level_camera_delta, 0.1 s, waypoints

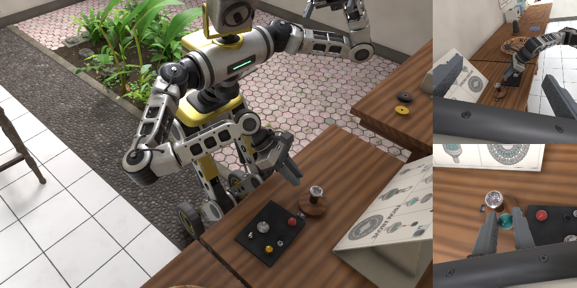R 197 709 565, 65 69 -32, -45 0 -90, 20. L 293 407 899, -38 19 -90, -80 41 43, 110. Base. Camera 835, -2 71 70, 100 2 0

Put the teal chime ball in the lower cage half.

R518501510499496498495 L500500500 B500500500
